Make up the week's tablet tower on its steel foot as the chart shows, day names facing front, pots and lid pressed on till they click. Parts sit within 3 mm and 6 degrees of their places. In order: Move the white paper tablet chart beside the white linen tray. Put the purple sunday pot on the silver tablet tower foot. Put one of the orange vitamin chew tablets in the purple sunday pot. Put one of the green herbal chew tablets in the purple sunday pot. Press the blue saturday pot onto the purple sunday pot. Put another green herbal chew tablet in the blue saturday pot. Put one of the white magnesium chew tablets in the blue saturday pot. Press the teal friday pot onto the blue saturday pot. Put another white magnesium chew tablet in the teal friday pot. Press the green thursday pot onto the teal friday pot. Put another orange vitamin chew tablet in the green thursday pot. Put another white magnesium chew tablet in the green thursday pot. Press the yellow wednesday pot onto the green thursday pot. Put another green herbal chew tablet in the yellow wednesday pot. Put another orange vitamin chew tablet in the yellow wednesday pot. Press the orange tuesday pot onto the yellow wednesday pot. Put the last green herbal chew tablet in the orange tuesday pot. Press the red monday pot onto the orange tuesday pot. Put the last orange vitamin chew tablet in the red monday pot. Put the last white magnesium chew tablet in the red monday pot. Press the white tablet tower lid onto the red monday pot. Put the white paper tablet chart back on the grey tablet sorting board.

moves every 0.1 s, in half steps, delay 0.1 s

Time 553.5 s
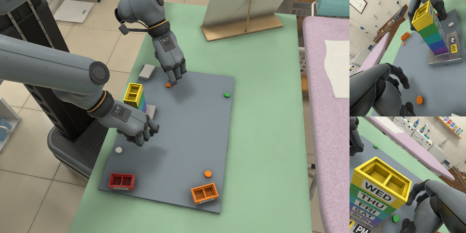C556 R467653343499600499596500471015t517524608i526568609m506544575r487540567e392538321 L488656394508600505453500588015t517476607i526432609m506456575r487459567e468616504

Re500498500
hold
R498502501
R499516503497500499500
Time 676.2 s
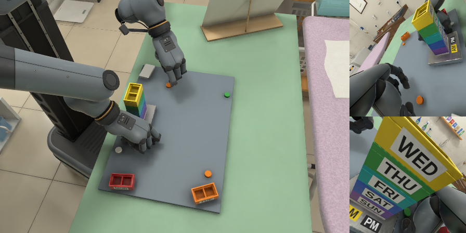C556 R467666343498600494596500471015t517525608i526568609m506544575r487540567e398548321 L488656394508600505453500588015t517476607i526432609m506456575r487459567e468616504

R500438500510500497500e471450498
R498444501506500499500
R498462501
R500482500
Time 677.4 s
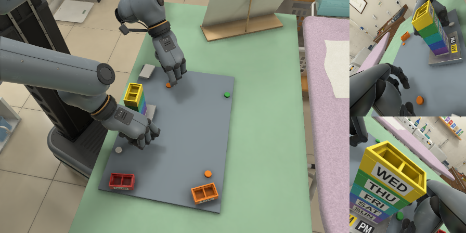C556 R467661343498600494596500471015t517524608i526568609m506544575r487540567e396542321 L488656394508600505453500588015t517476607i526432609m506456575r487459567e468616504

R501528502494500501500
R498518501
R498514501
hold
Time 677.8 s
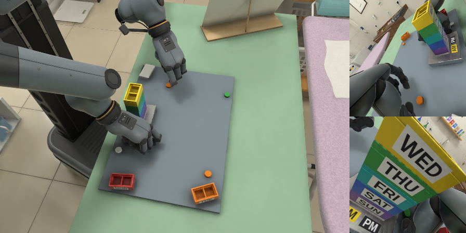C556 R467666343498600491596500471015t517525608i526568609m506544575r487540567e400548322 L488656394508600505453500588015t517476607i526432609m506456575r487459567e468616504

hold
hold
R497494499504500500500
R497476499511500498500
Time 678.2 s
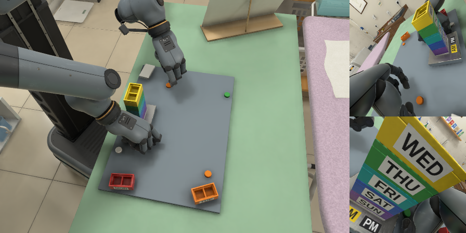C556 R467666343498600491596500471014t517525607i526568609m506544575r487540567e400548322 L488656394508600505453500588015t517476607i526432609m506456575r487459567e468616504

R499452498512500497500
R499438498512500497500
R500444500
R500462500
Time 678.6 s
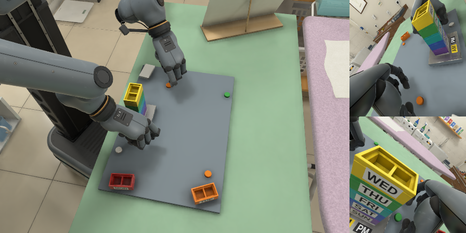C556 R467656342500600500596500471015t517524608i526568609m506544575r487540567e394542321 L488656394508600505453500588015t517476607i526432609m506456575r487459567e468616504

R502482499
R500496500
hold
hold
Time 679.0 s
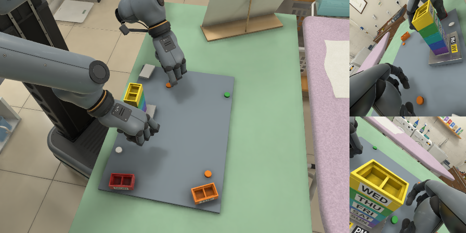C556 R467653342499600500596501471015t517524608i526568609m506544575r487540567e392538321 L489656394508600505453500588015t517476607i526432609m506456575r487459567e468616504

R499516503496500500500e516510504
R499534503491500501500
R499550503489500502500
R501554502490500503500
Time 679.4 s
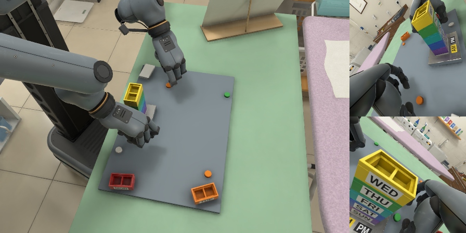C556 R467658343499600496596500471015t517524608i526568609m506544575r487540567e395540322 L488656394508600505453500588015t517476607i526432609m506456575r487459567e468616504

R500544500492500502500
R498528501
R498518501497500499500
R500512500
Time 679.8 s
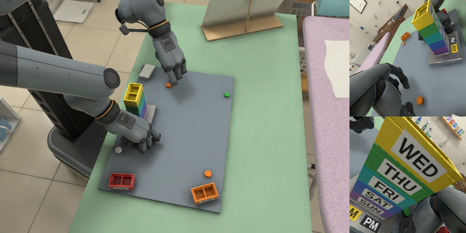C556 R467666343497600491596500471015t517524608i526568609m506544575r487540567e400547322 L488656394508600505453500588015t517476607i526432609m506456575r487459567e468616504

R498510501
hold
hold
R499494498505500501500
R499476498511500498500
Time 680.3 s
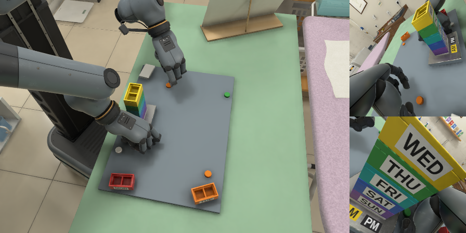C556 R467666343498600491596499471014t517525607i526568608m506544575r487540567e400548322 L488656394508600505453500588015t517476607i526432609m506456575r487459567e468616504

R499452498512500497500
R498438501512500497500
R500444500
R500462500
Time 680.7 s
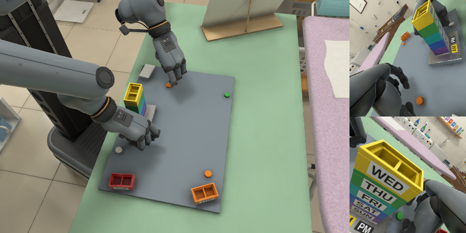C556 R467658343499600499596500471015t517524608i526568609m506544575r487540567e394541321 L488656394508600505453500588015t517476607i526432609m506456575r487459567e468616504

R502482499
hold
R500500500
hold
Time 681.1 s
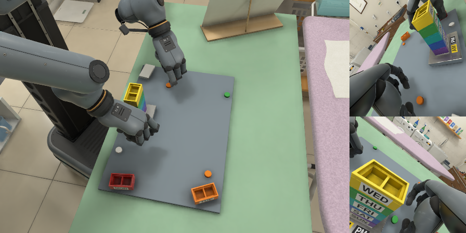C556 R467653343499600500596501471015t517524608i526568609m506544575r487540567e393537321 L488656394508600505453500588015t517476607i526432609m506456575r487459567e468616504

R499502503
R499516503496500500500
R501534502492500502500
R500548500490500503500
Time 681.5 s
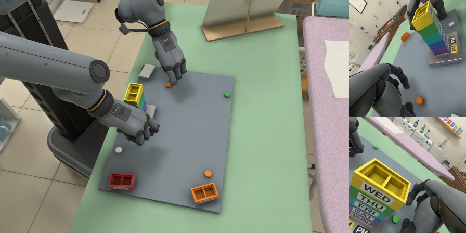C556 R467654343499600499596500471015t517524608i526568609m506544575r487540567e393538321 L488656394508600505453500588015t517476607i526432609m506456575r487459567e468616504

R501554502489500502500e530538503
R500544500491500501500e526532505
R498528501
R500518500498500501500
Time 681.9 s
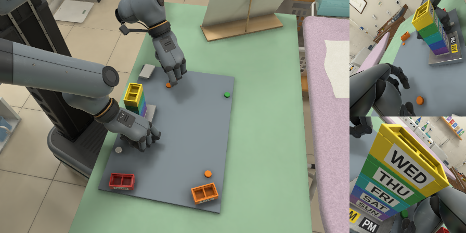C556 R467665343497600492596500471015t517524608i526568609m506544575r487540567e399546322 L488656394508600505453500588015t517476607i526432609m506456575r487459567e468616504

R500514500498500501500
R498510501
hold
hold
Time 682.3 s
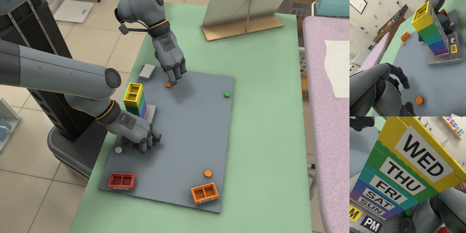C556 R467666343497600491596500471014t517525607i526568608m506544575r487540567e401548322 L488656395509600505453500588015t517476607i526432609m506456575r487459567e468616504

R497494499506500499500
R497476499511500498500
R501452497511500496500
R499436498511500496500
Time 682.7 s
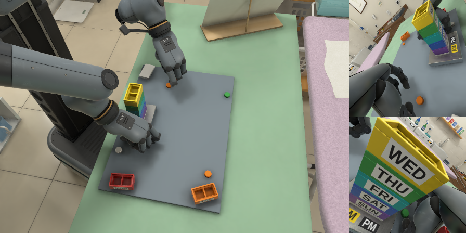C556 R467663343498600496596500471015t517524608i526568609m506544575r487540567e398546322 L489656394508600505453500588015t517476607i526432609m506456575r487459567e468616504

R498444501
R501462502
R500484500
R502496499
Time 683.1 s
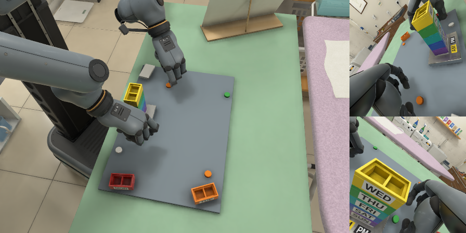C556 R467653343500600500596500471015t517524608i526568609m506544575r487540567e393538321 L488656394508600505453500588015t517476607i526432609m506456575r487459567e468616504

hold
hold
R500516500497498502500
R500534500492500502500
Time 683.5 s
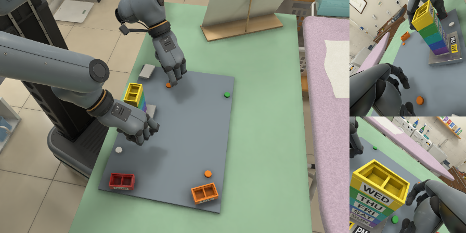C556 R467653343500600500596500471015t517524608i526568609m506544575r487540567e393537322 L488656394508600505453500588015t517476607i526432609m506456575r487459567e468616504

R500550500490500503500
R503554501490500503500
R503542501491500501500
R498528501
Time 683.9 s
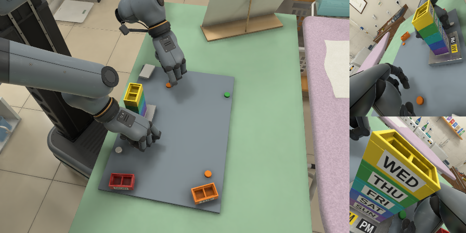C556 R467664343497600493596501471015t517524608i526568609m506544575r487540567e398544322 L489656394508600505453500588015t517476607i526432609m506456575r487459567e468616504

R498518501497500499500
R500514500
hold
hold
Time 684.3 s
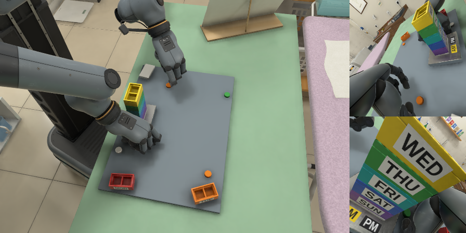C556 R467666343498600491596499471014t517525607i526568608m506544575r487540567e400548322 L488656394509600505453500588015t517476607i526432609m506456575r487459567e468616504

hold
R497494499505500501500e498488501
R497476499511500498500e485472497
R501450497512500497500
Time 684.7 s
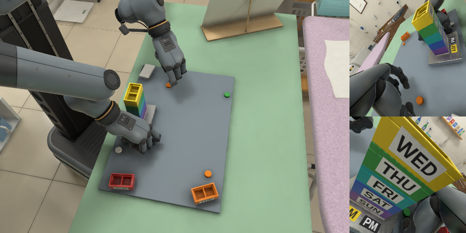C556 R467665343498600494596500471015t517525608i526568609m506544575r487540567e400547322 L488656394508600505453500588015t517476607i526432609m506456575r487459567e468616504

R499438498511500498500
R500444500506500499500
R498464501e480478498
R502482499
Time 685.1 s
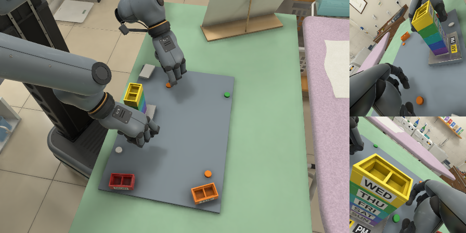C556 R467654343499600500596500471015t517524608i526568609m506544575r487540567e394538322 L488656394508600505453500588015t517476607i526432609m506456575r487459567e468616504

hold
R500500500
hold
R498502501
R499516503496500500500
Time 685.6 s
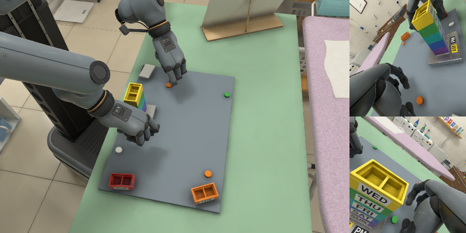C556 R467653342499600500596501471015t517524608i526568609m506544575r487540567e393537322 L488656394508600505453500588015t517476607i526432609m506456575r487459567e468616504

R499534503491500501500
R501548502489500502500
R501552502492500502500
R498542501494500501500
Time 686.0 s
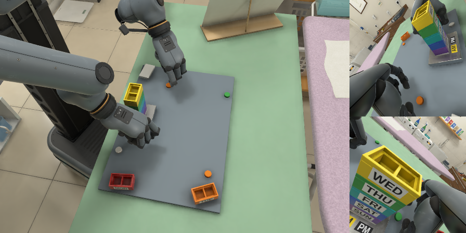C556 R467659343498600495596500471015t517524608i526568609m506544575r487540567e396543321 L488656394508600505453500588015t517476607i526432609m506456575r487459567e468616504

R498528501496500500500
R498520501496500500500
R498514501
R498510501
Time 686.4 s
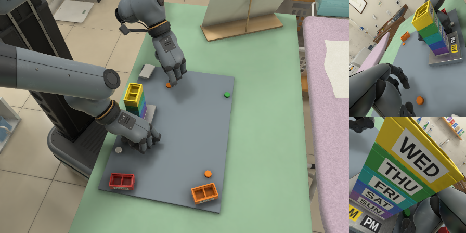C556 R467666343497600491596500471015t517525608i526568609m506544575r487540567e399548322 L488656394508600505453500588015t517476607i526432609m506456575r487459567e468616504

hold
hold
R500492500506500499500
R499476498512500497500
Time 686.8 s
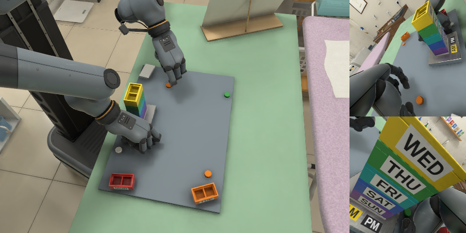C556 R467666343498600491596500471014t517525607i526568609m506544575r487540567e399549322 L488656394508600505453500588015t517476607i526432609m506456575r487459567e468616504

R501452497512500497500
R497438499511500498500
R498444501506500499500
R501462502
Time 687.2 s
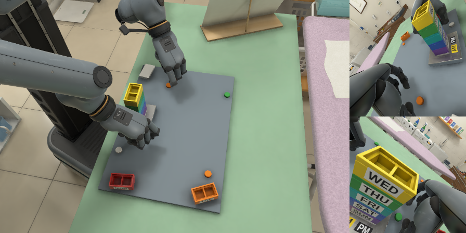C556 R467656343500600500596500471015t517524608i526568609m506544575r487540567e394542321 L488656394508600505453500588015t517476607i526432609m506456575r487459567e468616504

R500482500
hold
hold
hold
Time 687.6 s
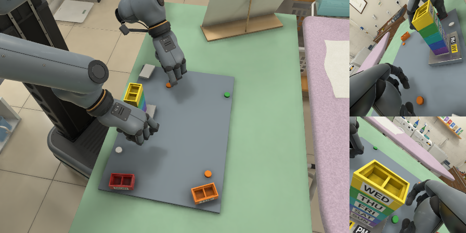C556 R467653343499600500596500471015t517524608i526568609m506544575r487540567e392538321 L489656394508600505453500588015t517476607i526432609m506456575r487459567e468616504

R500516500496500500500
R503534501492500502500e525524504
R503550501490500503500e533534504
R502554499489500502500e530540503
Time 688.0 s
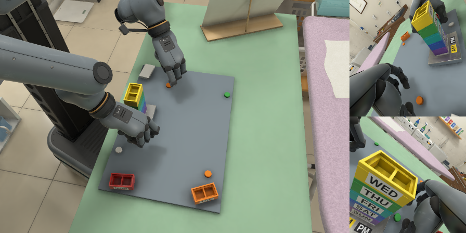C556 R467658343498600496596500471015t517524608i526568609m506544575r487540567e394540321 L488656394508600505453500588015t517476607i526432609m506456575r487459567e468616504

R500544500493500500500
R498530501496500500500
R498518501
R500514500
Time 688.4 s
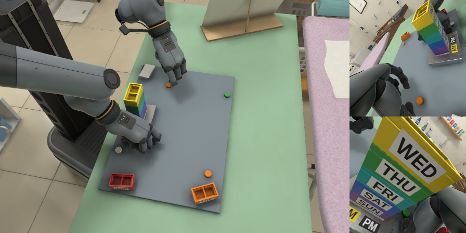C556 R467666343498600491596500471015t517524608i526568609m506544575r487540567e399547322 L488656394508600505453500588015t517476607i526432609m506456575r487459567e468616504

hold
hold
hold
R498494501504500500500
R497476499511500498500
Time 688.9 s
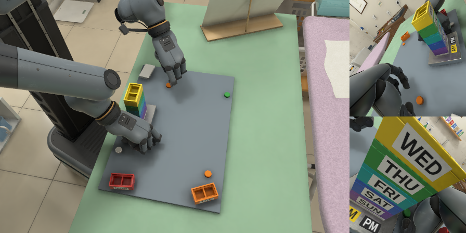C556 R467666343498600491596499471014t517525607i526568608m506544575r487540567e400548322 L488656394508600505453500588015t517476607i526432609m506456575r487459567e468616504

R499452498512500497500
R499438498511500498500
R500444500
R501462502
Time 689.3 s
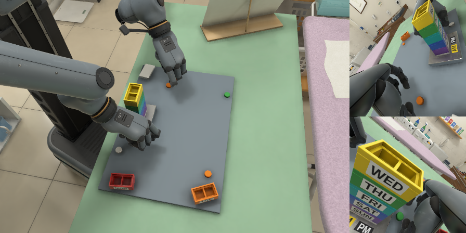C556 R467658342499600499596500471015t517524608i526568609m506544575r487540567e394541321 L488656394508600505453500588015t517476607i526432609m506456575r487459567e468616504

R503482501
R500496500
hold
hold
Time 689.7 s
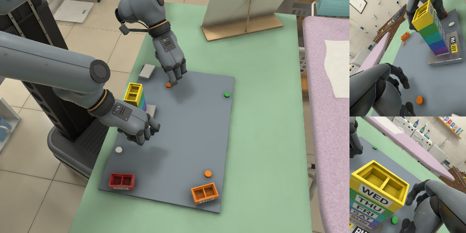C556 R467653343499600500596501471015t517524608i526568609m506544575r487540567e393537321 L489656394508600505453500588015t517476607i526432609m506456575r487459567e468616504

R498516501496500500500
R498534501491500501500
R500550500489500502500
R500554500490500503500
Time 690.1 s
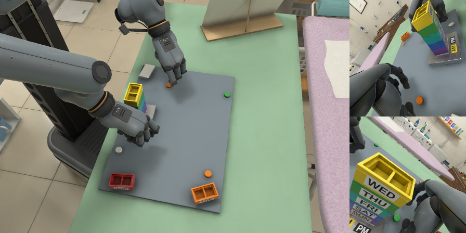C556 R467656343499600497596500471015t517524608i526568609m506544575r487540567e394540321 L488656394508600505453500588015t517476607i526432609m506456575r487459567e468616504

R498544501494500501500
R499528503496500500500
R500518500
R500514500
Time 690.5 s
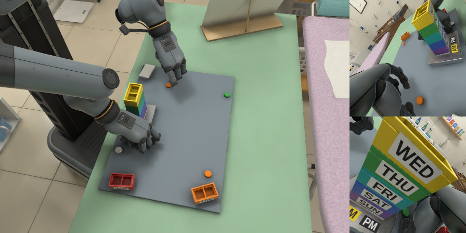C556 R467666343497600491596500471015t517524608i526568609m506544575r487540567e399548322 L488656394508600505453500588015t517476607i526432609m506456575r487459567e468616504

hold
Re506502503
hold
hold
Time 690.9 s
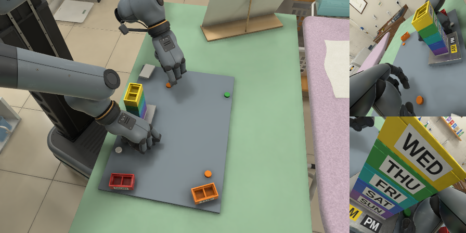C556 R467666343498600491596499471014t517525607i526568608m506544575r487540567e400548322 L488656394508600505453500588015t517476607i526432609m506456575r487459567e468616504

R497494499504500500500
R497476499511500498500
R499452498512500497500
R499436498510500497500
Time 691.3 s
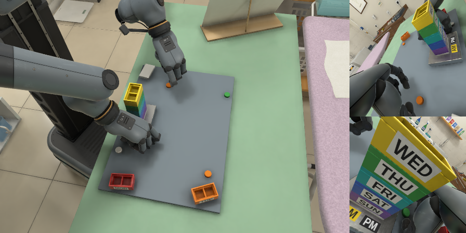C556 R467665343498600495596500471015t517524608i526568609m506544575r487540567e398547321 L489656394508600505453500588015t517476607i526432609m506456575r487459567e468616504

R500444500506500499500
R500464500
R500482500
hold
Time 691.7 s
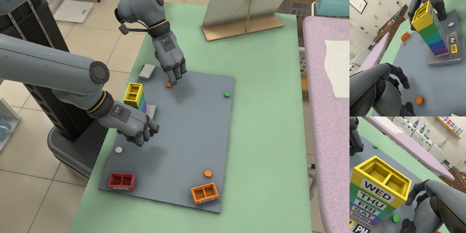C556 R467653343500600500596500471015t517524608i526568609m506544575r487540567e393538321 L488656394508600505453500588015t517476607i526432609m506456575r487459567e468616504

R500500500
hold
R500502500
R501516502496500500500
